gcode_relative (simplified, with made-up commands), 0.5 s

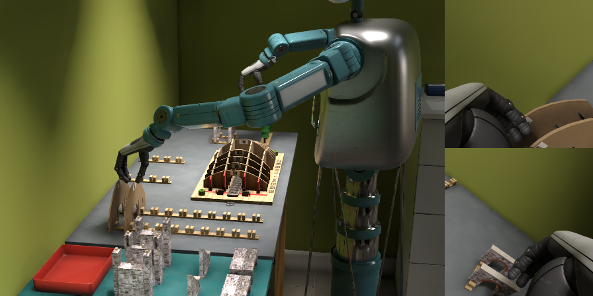R 501 -358 194, 0 0 -100, 100 1 0, 26, tips 15 27 124, 24 67 126, 7 67 126. L 585 469 126, 7 1 -100, -98 -18 -7, 15, tips 15 -32 124, 24 -61 125, 6 -62 125. Base. Camera -295 2091 817, 33 -89 -31, -94 -35 0

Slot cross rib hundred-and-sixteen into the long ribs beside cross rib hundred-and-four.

T1 G91 G1 X0.0 Y0.0 Z0.0 A0.0 B0.0 C0.0 S25.8
T2 G91 G1 X-1.1 Y0.0 Z-24.2 A0.0 B0.0 C0.0 S5.5
T2 M100 (thumb) -0.2 -5.1 0.0
T2 M100 (index) 0.0 4.1 0.0
T2 M100 (middle) 0.0 5.1 0.0
